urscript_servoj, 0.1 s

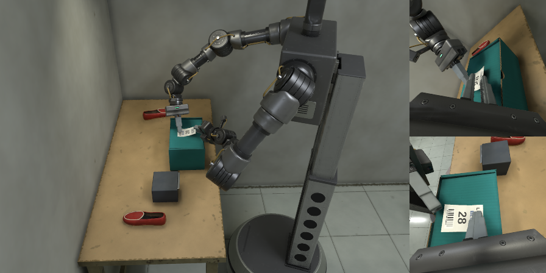R joints 79 0 -132 47 -23 50 -137, 568 0 145, -31 54 -78, 87 50 0, 0. L joints 32 24 -97 104 44 -34 -35, 478 -6 167, 78 -54 -33, -48 -16 -86, 13. Torso joints 916. Base. Camera 58 1287 1158, 23 -76 -61, -96 -29 1
servoj([1.3739, 0.0047, -2.3057, 0.8170, -0.4053, 0.8695, -2.3889]) # right
rq_move(255) # right
servoj([0.5538, 0.4240, -1.6852, 1.8141, 0.7688, -0.6007, -0.6044]) # left
rq_move(224) # left
set_torso([0.916])
set_base([0.000, 0.000, 0.0000])

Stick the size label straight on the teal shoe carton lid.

servoj([1.3680, -0.0019, -2.3102, 0.8049, -0.4054, 0.8717, -2.3886]) # right
rq_move(254) # right
servoj([0.5331, 0.5003, -1.6893, 1.9227, 0.8073, -0.5972, -0.6560]) # left
rq_move(131) # left
